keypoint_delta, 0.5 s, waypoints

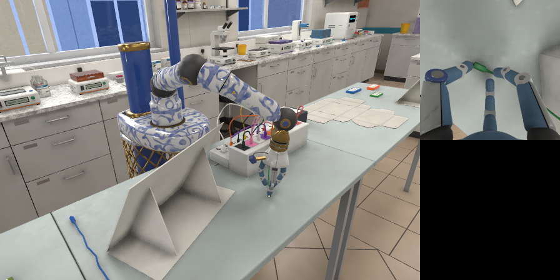R 188 560 808, -13 99 6, 19 -3 98, 33, tips 0 -43 147, 13 8 147, -13 8 147. Base. Camera 593, -2 42 91, 100 4 0

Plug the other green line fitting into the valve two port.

R500514501499501495501501504t500500500i500500500m500500500
